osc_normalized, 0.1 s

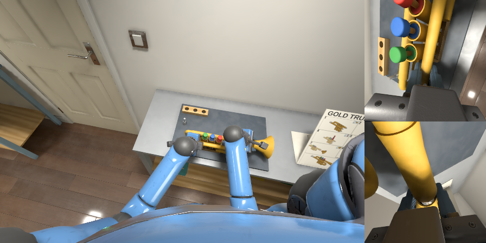R 379 -400 92, 7 -65 -76, 86 -35 37, 42. L 434 -137 88, 42 -35 -83, -79 32 -53, 18. Base. Camera 99 -11 831, 53 -9 -84, -16 -99 0

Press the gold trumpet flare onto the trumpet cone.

[0.000, 0.000, 0.000, 0.000, 0.000, 0.000, 0.33, 0.000, 0.000, 0.000, 0.000, 0.000, 0.000, 0.77, 0.000, 0.000, 0.000]
